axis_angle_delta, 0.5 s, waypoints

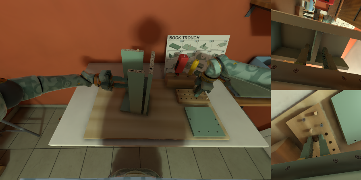R 532 -367 68, 1 1 -100, -96 27 0, 17. L 511 52 179, -15 -99 1, -1 1 100, 35. Base. Head 0 50. Camera 149 0 555, 64 0 -77, 0 -100 0

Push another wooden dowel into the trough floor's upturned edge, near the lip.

right position: 0.0 -0.1 -0.3; rotation: -0.03 -0.72 -0.69 0.1; gripper: 0.0
left position: 0.0 0.0 0.0
base: 0.0 0.0 0.0
